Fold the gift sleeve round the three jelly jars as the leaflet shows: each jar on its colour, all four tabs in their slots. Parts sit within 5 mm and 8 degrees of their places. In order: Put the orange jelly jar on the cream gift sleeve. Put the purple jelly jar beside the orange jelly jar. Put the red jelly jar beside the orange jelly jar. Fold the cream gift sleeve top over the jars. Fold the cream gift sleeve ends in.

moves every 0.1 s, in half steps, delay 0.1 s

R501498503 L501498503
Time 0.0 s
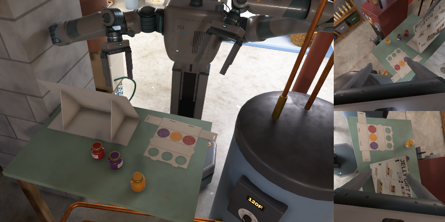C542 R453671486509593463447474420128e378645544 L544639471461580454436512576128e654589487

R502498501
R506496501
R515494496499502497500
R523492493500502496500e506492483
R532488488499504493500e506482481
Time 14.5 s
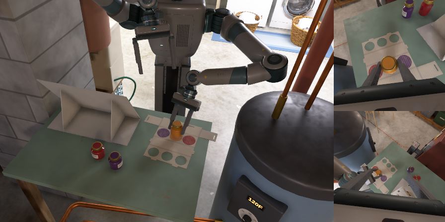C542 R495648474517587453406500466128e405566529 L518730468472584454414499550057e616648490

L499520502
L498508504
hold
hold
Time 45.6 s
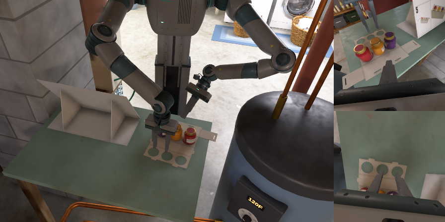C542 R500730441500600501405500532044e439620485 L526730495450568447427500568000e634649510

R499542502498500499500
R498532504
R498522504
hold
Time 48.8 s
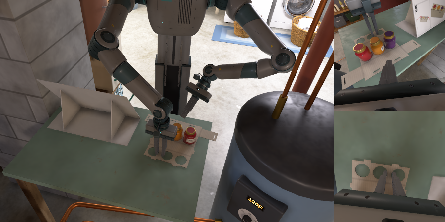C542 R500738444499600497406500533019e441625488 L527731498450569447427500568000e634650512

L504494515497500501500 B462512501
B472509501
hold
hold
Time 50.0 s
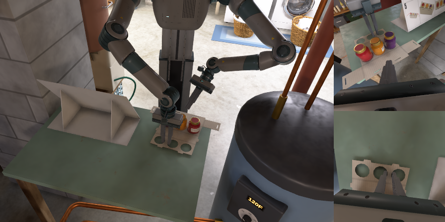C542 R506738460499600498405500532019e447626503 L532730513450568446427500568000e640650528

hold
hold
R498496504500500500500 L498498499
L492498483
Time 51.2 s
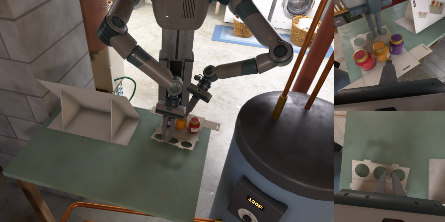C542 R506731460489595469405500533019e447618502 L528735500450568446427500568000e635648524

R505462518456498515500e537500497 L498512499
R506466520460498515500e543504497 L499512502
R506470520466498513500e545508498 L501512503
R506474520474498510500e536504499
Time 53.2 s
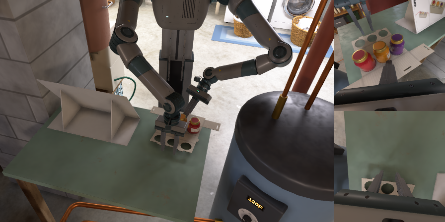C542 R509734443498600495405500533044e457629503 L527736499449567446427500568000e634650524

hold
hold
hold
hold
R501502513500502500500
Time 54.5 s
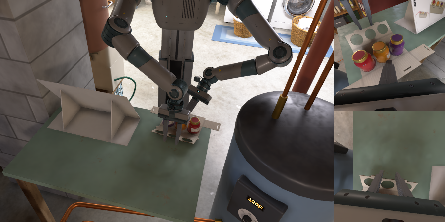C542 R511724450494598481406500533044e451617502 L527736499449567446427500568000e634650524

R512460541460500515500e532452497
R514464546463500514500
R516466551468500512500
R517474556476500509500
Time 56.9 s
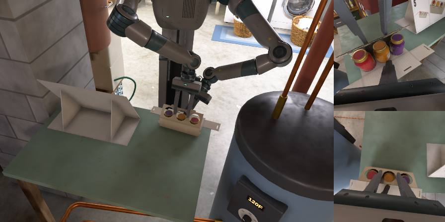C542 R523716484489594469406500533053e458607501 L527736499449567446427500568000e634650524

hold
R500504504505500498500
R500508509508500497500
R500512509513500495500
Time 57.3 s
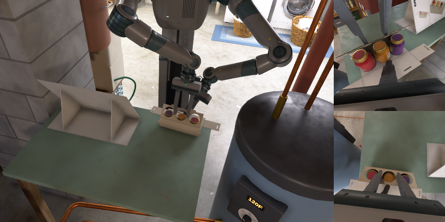C542 R523716484490595470406500533053e458607501 L527736499449567446427500568000e634650524

R500514509513500495500 L502508505
R499518508518500495500 L506490516
R500520509520500494500 L510470531
R500518509524500491500 L519462561
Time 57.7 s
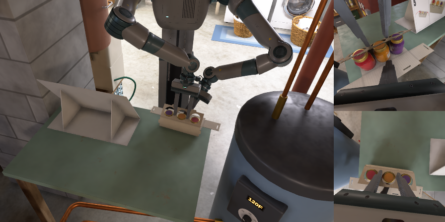C542 R523719485492597479406500533053e456609501 L528736501450567446427500568000e635650524

R502516510525500489500 L527472591
R502514510522500490500 L532506609
R501514507519500493500 L528536604e535566568
R498512504516500494500 L518564572e521570564
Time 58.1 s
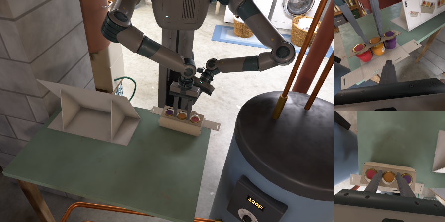C542 R524721487498600494406500533053e451614501 L533734517450568446427500568000e641654532

R497512501513500495500 L508576532
L493560481
R496506498 L479528449
L479494449
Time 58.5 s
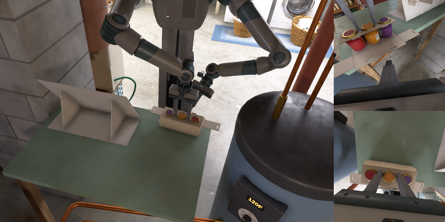C542 R524723487500600500406500533053e450616502 L534744519450568446427500568000e641661537

R496504498 L485472469
L493460486
L495452491
L495450487
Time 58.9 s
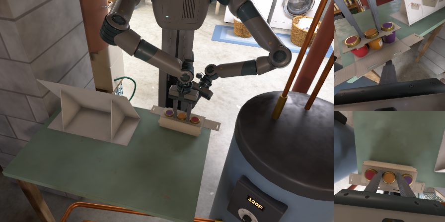C542 R524723486500600500406500533053e450617502 L531739513450568446427500568000e640657533

R497500501 L492448483
L490450478
L486454472
L486462467
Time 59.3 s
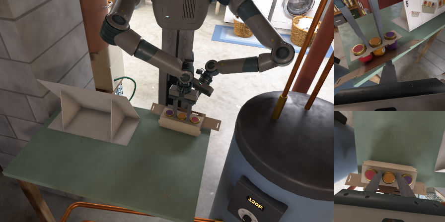C542 R524723486500600500406500533053e450617502 L531732510450568446427500568000e640653530

L485472469
L486480472
L489486475e491478481
L490490482
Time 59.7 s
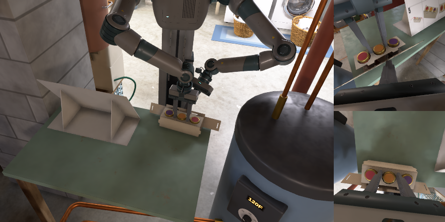C542 R524723486500600500406500533053e450617502 L528727504450568446427500568000e638648526

hold
hold
hold
R495500496
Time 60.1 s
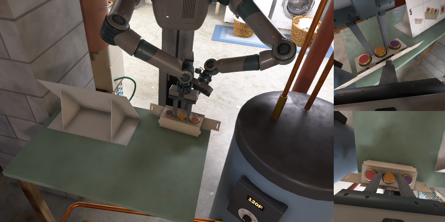C542 R524723486500600500406500533053e450617502 L528726503450568446427500568000e638647525

R495502491
R492502488
R492502488
R493502490
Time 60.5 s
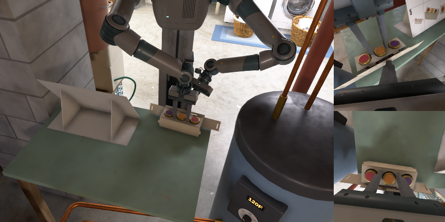C542 R523723485500600500406500533053e450617502 L528726503450568446427500568000e638647525

hold
hold
hold
R496504498
R496506498
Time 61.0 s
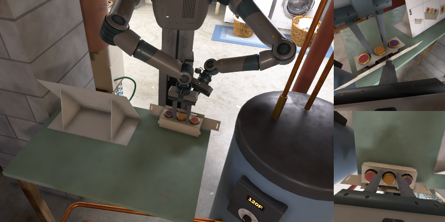C542 R523723484500600500406500533053e449617502 L528726503450568446427500568000e637647525

R495508496
R494508493
R494508493
R494508495
hold
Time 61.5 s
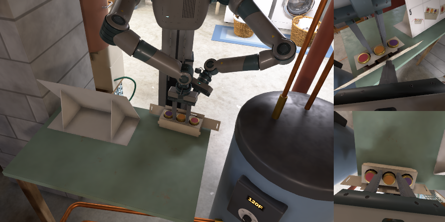C542 R523723483500600500406500533053e449617502 L528726503450568446427500568000e637647525

hold
R496506498
hold
hold
hold
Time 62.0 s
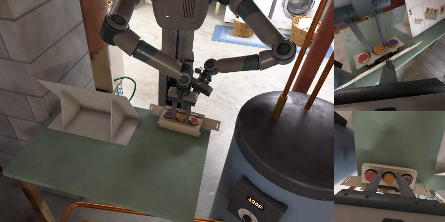C542 R523723483500600500406500533053e449617502 L528726503450568446427500568000e638647525

R498506504 L496498494
R499504506 L493498486
L493498481
L492498483
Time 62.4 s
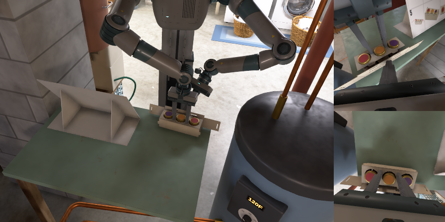C542 R523723483500600500406500533053e449617502 L527726502450568446427500568000e637646524

L494498489
L493498490
L495500491
hold
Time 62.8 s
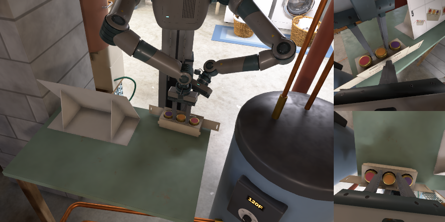C542 R523723483500600500406500533053e449617502 L527726500450568446427500568000e636645523

L497500497
hold
hold
hold
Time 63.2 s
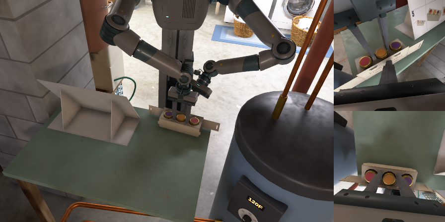C542 R523723483500600500406500533053e449617502 L526726499450568446427500568000e636645523

R498504504
R499504506
hold
R499504506 L498500499
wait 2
R499482508e498486499 L512500512501496498500
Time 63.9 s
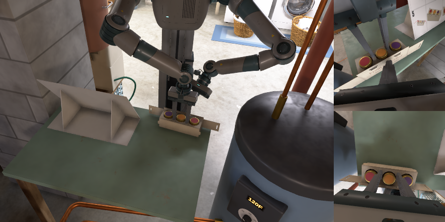C542 R523723483500600499406500533053e449617502 L526726499450568446427500568000e636645523

R499462508e496472498 L526500520503492497500
R491442511497498501500 L545500516509484495500
R479440523493494501500 L559500505511478494500
R455458548484484502500 L566502490514472493500
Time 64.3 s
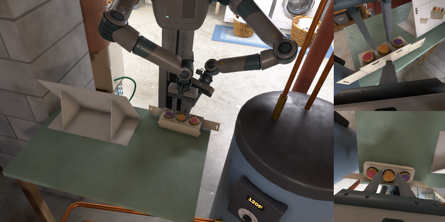C542 R522717485500600499405500532053e449613502 L532726501454570446423499564000e638645525

R429480569477476503460 L571504479517468492500
R413494586472472505460 L571502475518468490500
R408498592469470506460 L573502474518468490500
R410498593469468506477e441496513 L574502476518468490500
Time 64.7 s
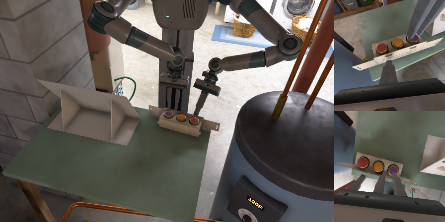C542 R511714496499599484402502519013e439605503 L544727497467577446413497549000e643641526

R413502592469468506500 L574502476517468492500e516464498
R423526579472472505500e436572520 L574502476515468491500e512464497
R437552562477476503500e427624531 L571500473515468491500e510466498
R453574540484486502500e439632534 L565502472515470491500
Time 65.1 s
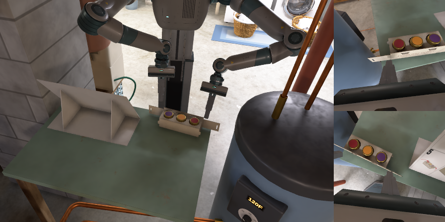C542 R495717512501594465400501498000e425615507 L559728492483584449404498528000e647634527

R467578520e451614535 L553500469514474493500
R471556496e452574533 L536500468509484495500
R473530477e453534527 L518500464
R476508456 L499498458501498498500
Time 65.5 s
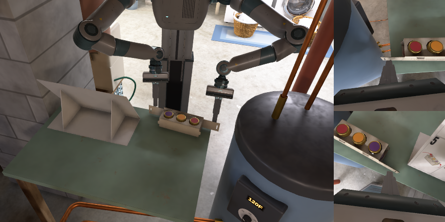C542 R490728513502592462400500496000e419629511 L566728487491588453402499517000e648631526

R483502444 L481498454501498498500
R494500440 L466498454
R507498442e506474492 L453498457
R517498448 L447498467
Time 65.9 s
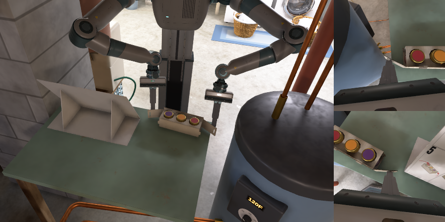C542 R488728502502592462400500496000e414627513 L562728478492588454401500516000e642630521

R525498454 L444498479
R526498466 L449498490
R525496474 L460498497
R522498481 L474498499
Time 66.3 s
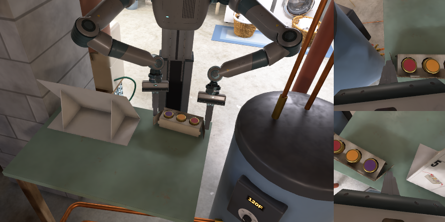C542 R492728496502592462400500496000e417625511 L554728475492588454401500516000e635631517

R519498487 L482498501
R514498493 L488498501
R508498497 L492498503
hold
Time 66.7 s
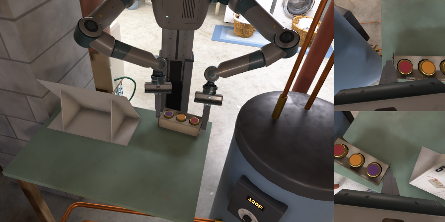C542 R495728493502592462400500496000e420625510 L551728475493588453401500516000e632631515

R502498501500498500500
L495498502
hold
hold
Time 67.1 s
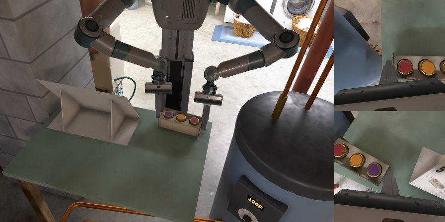C542 R495728493502592462400500495000e420625510 L551728475493588453401500516000e632631515

R484490510 L513490501
R469478521e469482510 L528478502
R466450533e463462510 L534448517
R475422541500500500540e473446506 L527424536500500500540
R488402545500500500540e481438503 L519404546500500500540
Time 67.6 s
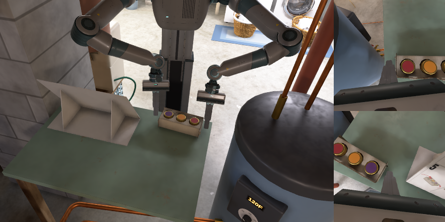C542 R491723496502592462400500495000e415620511 L555723476492588453401500516000e638627518

R492396542500500500540e486432502 L513400545500500500540
R495404535500500500524e493434501 L509408539500500500525
R497416527 L505420533
R497432521 L504436526
